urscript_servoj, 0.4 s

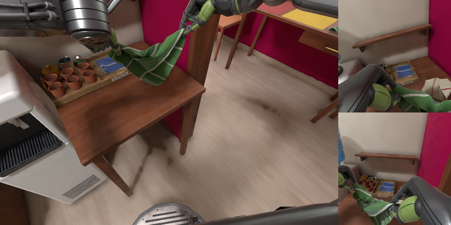R joints 122 51 -115 95 133 -31 15, 552 -118 324, -3 64 -77, 92 32 23, 0, tips 14 41 123, 17 52 125, 7 45 63, -11 43 56, -22 42 51. L joints 122 28 -109 110 63 -80 129, 549 83 280, 38 -24 -89, -78 -60 -16, 0, tips 14 -38 124, 18 -52 124, 7 -45 63, -10 -43 56, -22 -42 51. Torso joints 374. Base. Head -8 52. Camera 97 -11 536, 61 -9 -79, -14 -99 0
servoj([2.1284, 0.8946, -2.0017, 1.6530, 2.3236, -0.5402, 0.2661]) # right
rq_move(255) # right
set_thumb([0.014, 0.041, 0.123]) # right
set_index([0.017, 0.052, 0.125]) # right
set_middle([0.007, 0.045, 0.063]) # right
set_ring([-0.011, 0.043, 0.056]) # right
set_little([-0.022, 0.042, 0.051]) # right
servoj([2.1369, 0.4916, -1.9090, 1.9149, 1.0993, -1.3975, 2.2458]) # left
rq_move(255) # left
set_thumb([0.014, -0.038, 0.124]) # left
set_index([0.018, -0.052, 0.124]) # left
set_middle([0.007, -0.045, 0.063]) # left
set_ring([-0.010, -0.043, 0.056]) # left
set_little([-0.022, -0.042, 0.051]) # left
set_torso([0.374])
set_base([0.000, 0.000, 0.0000])
set_head([-0.1403, 0.9078])

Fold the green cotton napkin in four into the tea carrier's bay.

servoj([2.1758, 0.8464, -1.9927, 1.6064, 2.3230, -0.5984, 0.2441]) # right
set_thumb([0.017, 0.049, 0.120]) # right
set_index([0.019, 0.041, 0.120]) # right
set_little([-0.021, 0.041, 0.052]) # right
servoj([2.1372, 0.5300, -1.9101, 1.9415, 1.0841, -1.3678, 2.2238]) # left
set_thumb([0.017, -0.051, 0.120]) # left
set_index([0.019, -0.041, 0.120]) # left
set_ring([-0.010, -0.044, 0.056]) # left
set_little([-0.021, -0.042, 0.051]) # left
set_base([0.000, 0.000, 0.0001])
set_head([-0.1416, 0.9068])
